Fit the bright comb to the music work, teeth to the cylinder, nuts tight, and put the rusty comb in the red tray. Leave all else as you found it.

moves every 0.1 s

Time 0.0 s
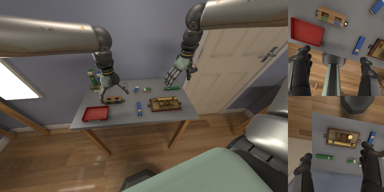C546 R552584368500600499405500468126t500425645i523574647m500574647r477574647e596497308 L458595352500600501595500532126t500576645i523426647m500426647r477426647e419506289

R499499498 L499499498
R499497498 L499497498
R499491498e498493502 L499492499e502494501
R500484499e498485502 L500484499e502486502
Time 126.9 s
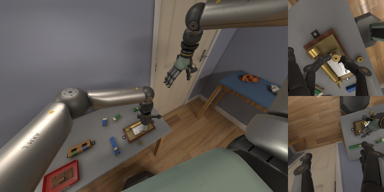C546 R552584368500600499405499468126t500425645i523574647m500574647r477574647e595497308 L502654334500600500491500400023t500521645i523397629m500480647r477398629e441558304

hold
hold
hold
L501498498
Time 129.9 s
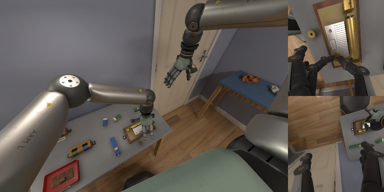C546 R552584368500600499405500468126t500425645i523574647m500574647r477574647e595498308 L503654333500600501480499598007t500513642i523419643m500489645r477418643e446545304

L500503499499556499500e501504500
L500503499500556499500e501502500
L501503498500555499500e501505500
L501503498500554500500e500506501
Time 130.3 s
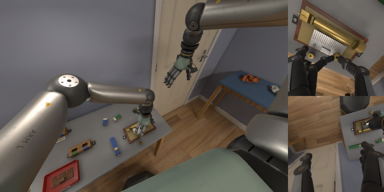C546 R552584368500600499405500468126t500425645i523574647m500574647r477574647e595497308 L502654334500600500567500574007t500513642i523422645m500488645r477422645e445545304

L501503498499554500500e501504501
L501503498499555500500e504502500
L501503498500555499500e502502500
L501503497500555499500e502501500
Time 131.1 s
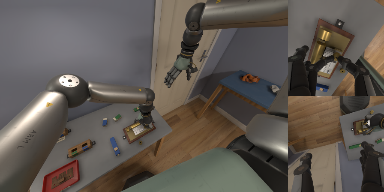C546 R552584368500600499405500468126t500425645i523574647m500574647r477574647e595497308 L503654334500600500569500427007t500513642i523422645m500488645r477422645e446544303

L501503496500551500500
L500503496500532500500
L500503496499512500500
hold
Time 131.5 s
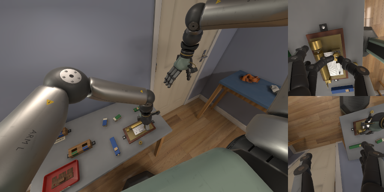C546 R552584368500600499405499468126t500425645i523574647m500574647r477574647e595497308 L503654334500600501526501404007t500513642i523422645m500488645r477422645e449539303

hold
L499499499500500500500
hold
hold
hold
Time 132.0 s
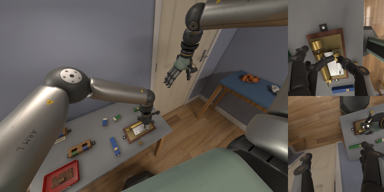C546 R552584368500600499405500468126t500425645i523574647m500574647r477574647e595497308 L503654334500600500525500403007t500513643i523422645m500489645r477422645e449539303

L500501497500498500500
L500503496500493500500t500496499i500495498m500510496r500496498
L500503495500476500500t500502501i500485492m500501499r500487493
L499503496500458500500t500508502i500481489m500493501r500479487
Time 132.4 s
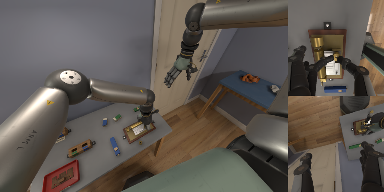C546 R552584368500600499405500468126t500425645i523574647m500574647r477574647e595497308 L503654334500600501549501413007t500512642i523414641m500487645r477415641e448541303

L499503496500450500500t500510503i500483489m500492502r500484490
L500502497500448500500t500511503i500487490m500491502r500489492
L500501497500448500500t500512503r500493494
L499499499500448500500t500508502
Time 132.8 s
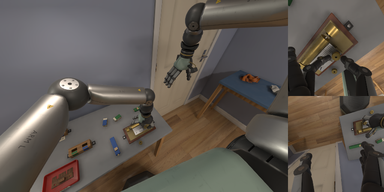C546 R552584368500600499405499468126t500425645i523574647m500574647r477574647e595497308 L502654333500600500596500473026t500523645i523399630m500479647r477400631e444548304

L500497499500448500500t500502500m500500501r500496497
L500497498500448500500t500498500m500501500r500498499
L499498497500449500500e497511500
L499499498500448500500e499507500
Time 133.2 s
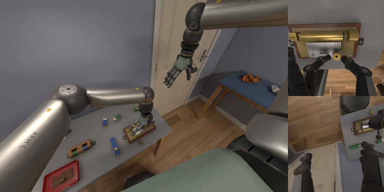C546 R552584368500600499405500468126t500425645i523574647m500574647r477574647e595497308 L503654333500600500591500541026t500523645i523398629m500479647r477397629e441554304

L500500498500448500500e503500501
L500501499500447501500
L500501499500447501500e504503500
L500501498501448500500e501501500
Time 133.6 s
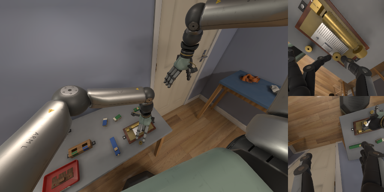C546 R552584368500600499405500468126t500425645i523574647m500574647r477574647e595497308 L503654333500600500526500597024t500522645i523397629m500480647r477397629e441555304

L500501498501448500500e501501500
L500501498500448500500e503501500
L500500499500448500500e503502500
L500499499500448500500t500499499e502501500
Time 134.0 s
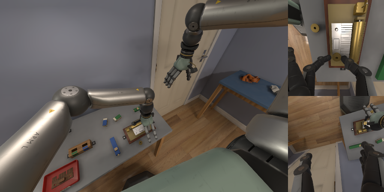C546 R552584368500600499405500468126t500425645i523574647m500574647r477574647e595497308 L503655333500600500450500586025t500523645i523397629m500480647r477397629e442556304

L500499498500449500500e502501500
L499498499500448500500e503499501
L500497499500448500500e501498499
L500497499500449500500e503501501
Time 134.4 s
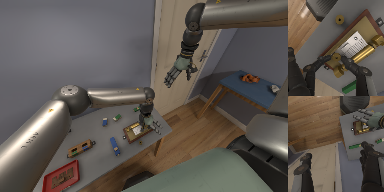C546 R552584368500600499405500468126t500425645i523574647m500574647r477574647e595497308 L503654333500600500406500535024t500522645i523397629m500480647r477397629e442555304

L499497499500448500500e502500501
L499498499500448500500e501499500
L499499499500448500500e501501500
L499499499500449500500e503499501
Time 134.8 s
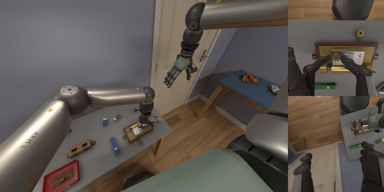C546 R552584368500600499405500468126t500425645i523574647m500574647r477574647e595497308 L503654333500600500414500449024t500521644i523397629m500480647r477397629e442555304

L499500499500449500500e503501501
L499501499500449500500e501503500
L499501499500448500500t500500501e499505499
L499501499500451500500
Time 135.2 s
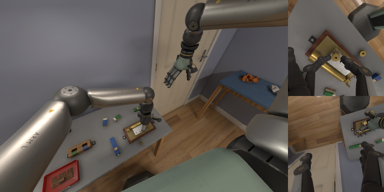C546 R552584368500600499405500468126t500425645i523574647m500574647r477574647e595497308 L503654334500600500474500403024t500521645i523397629m500480647r477397629e442556304

L499500499500469500500
hold
hold
L499499498
Lt500497500m500502500
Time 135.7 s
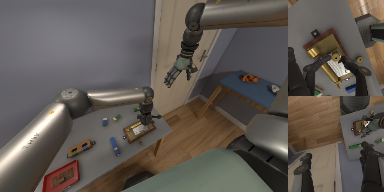C546 R552584368500600499405500468126t500425645i523574647m500574647r477574647e595497308 L503655334500600500492500400024t500521645i523397629m500480647r477397629e441558304

L499499499501501501500t500495500m500505500
hold
L500499498500502500500t500497499m500503499
L500499498500503500500t500493497i500503503m500509496r500502502
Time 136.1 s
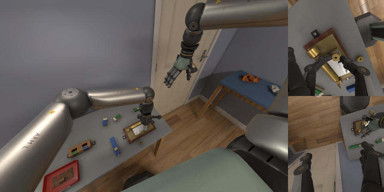C546 R552584368500600499405500468126t500425645i523574647m500574647r477574647e595497308 L503654334500600500489500401020t500519646i523397629m500481647r477397629e441558304

L499499499500507500500t500488495i500506505m500517493r500505505
L499499499500515500500t500488495m500518492r500508506
L500500498500531500500t500492497i500506505m500511496r500507506e505490500
L500502497500546500500t500497500i500506505m500505499r500506505
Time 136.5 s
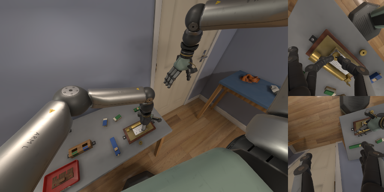C546 R552585368500600499405500468126t500425645i523574647m500574647r477574647e595498308 L503655334499600500456500410007t500512643i523404634m500487645r477404635e442556304

L500502497500553499500t500498500i500507505m500506498r500506504
L500502497499556499500i500504502m500508498r500502501e507484500
L500503497500556500500t500497499i500501500m500509497
L500503497500556500500t500496498i500503502m500510496r500503502
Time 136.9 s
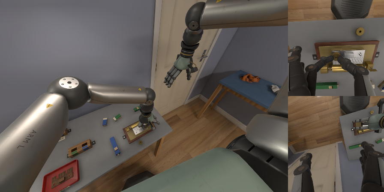C546 R552584368500600499405499468126t500425645i523574647m500574647r477574647e595497308 L503653334500600501404500471007t500512643i523409638m500487645r477408637e444547304

L500503497499555500500t500495498i500507504m500511496r500506504e506493500
L499503497499555500500t500494498i500507504m500512495r500507504e503503500
L499503498500555500500t500493498i500506503m500513495r500505503
L499503498500555500500t500492497i500506503m500514494r500504502e503501500
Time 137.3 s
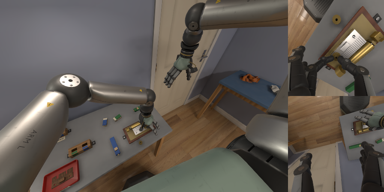C546 R552584368500600499405500468126t500425645i523574647m500574647r477574647e595497308 L503654334500600500409499542007t500513643i523415642m500487645r477415642e446544304

L499503498500555500500i500506503r500505502e501507500
L499503498499555499500e500507500
L500503498499555499500r500505502e501504500
L500503498500556500500e503502500
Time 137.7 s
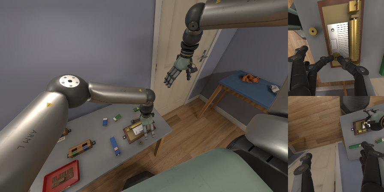C546 R552584368500600499405500468126t500425645i523574647m500574647r477574647e595497308 L503654334500600500479499598007t500513643i523421644m500487645r477420644e446545304

L500503498500555500500e502506500
L500503498499554500500
L500503498499556499500e501501500
L500503498499556499500e500507500
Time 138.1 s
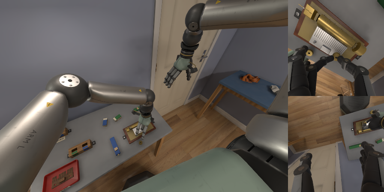C546 R552584368500600499405500468126t500425645i523574647m500574647r477574647e595497308 L502654334500600500558500582007t500512643i523421645m500487645r477421644e446544304

L500503498500556500500e501508500
L501503498500556500500e504503500
L501503498499555500500e502503501
L501503497499555500500e500505501
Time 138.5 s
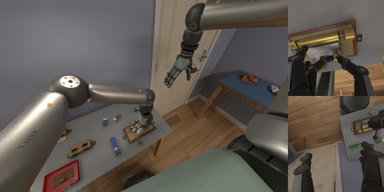C546 R552585368500600499405500468126t500425645i523574647m500574647r477574647e595497308 L502654334500600501599500513007t500512643i523421645m500487645r477421644e446545304

L500503497499556500500e502506500
L500503497499555500500e503502500
L500503497500555500500e503500500
L500503497500555500500
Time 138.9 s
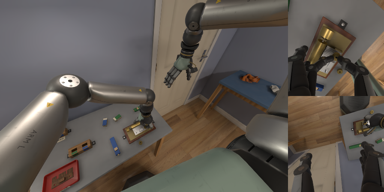C546 R552584368500600499405500468126t500425645i523574647m500574647r477574647e595497308 L502654334500600501583501444007t500512643i523421645m500487645r477421644e446545304

L500504497499555500500
L500504497499551500500
L500504497500532500500
L500504497500512500500
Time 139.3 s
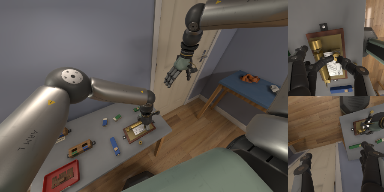C546 R552584368500600499405500468126t500425645i523574647m500574647r477574647e595497308 L503654334499600501527501404007t500512643i523421645m500487645r477421644e449539303

hold
hold
L500503497499498500500t500493497i500501500m500514494
L500503496500493500500t500498499i500495497m500509497r500494498
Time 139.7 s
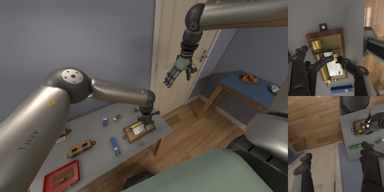C546 R552584368500600499405500468126t500425645i523574647m500574647r477574647e595497308 L503654334499600500529501404007t500512643i523422645m500487645r477421644e450539303

L500503496500476500500t500506501i500486492m500499500r500487493e494513502
L500503496500458499500t500511502i500481489m500491502r500480488e489521503
L500502496500450499500t500513503i500482489m500490502r500484488
L499501497499448500500t500513503i500487491m500489502r500489491
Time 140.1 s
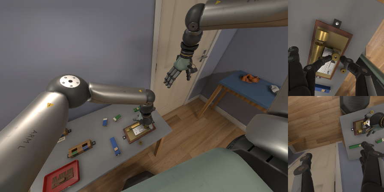C546 R552585368500600499405500468126t500425645i523574647m500574647r477574647e595497308 L503655333500600501578500438023t500521644i523401633m500480646r477402633e446545304

L499500498499447500500t500506501m500491502
L499498499500447500500t500502500m500497500r500493494
L500497498501449500500m500501500
L499497498501449500500
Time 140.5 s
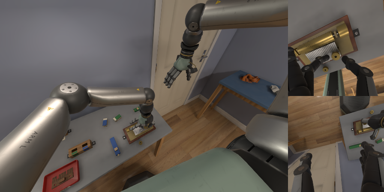C546 R552585368500600499405500468126t500425645i523574647m500574647r477574647e595497308 L503654334500600501599500512032t500525645i523398629m500474647r477398630e442552304

L499498498500448500500m500503500r500498498e500510501
L501500495499448500500e503506500
L505500491499449499500m500503499e505501501
L508500489499449498500m500502500e504504501
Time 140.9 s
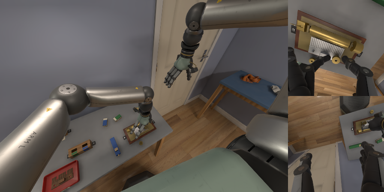C546 R552584367500600499405500468126t500425645i523574647m500574647r477574647e597497306 L502654334499600501569500572028t500525645i523397629m500478646r477397629e442554303

L508501491500448499500e504505500
L501502498500448500500m500499500e502506500
L498502501500449500500m500499500e502503500
L497502501500448500500e502502500
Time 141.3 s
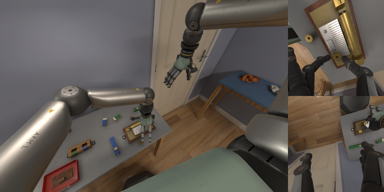C546 R552584368500600499405499468126t500425645i523574647m500574647r477574647e595497308 L503655334500600500488500599029t500525645i523397629m500478646r477397629e441556304

L498501499500448500500e502502500
L500500498500448500500e503500500
L500500498501449500500
L500501498501451500500e501502500
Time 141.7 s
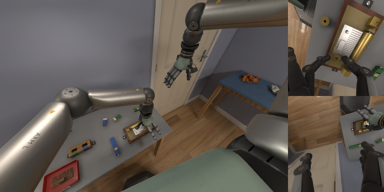C546 R552584368500600499405500468126t500425645i523574647m500574647r477574647e595497308 L503655333500600500428499569029t500525645i523397629m500478646r477397629e442557304

L499502498500462500500
L499501499500476500500
L499501499500489500500
L499500499500496500500
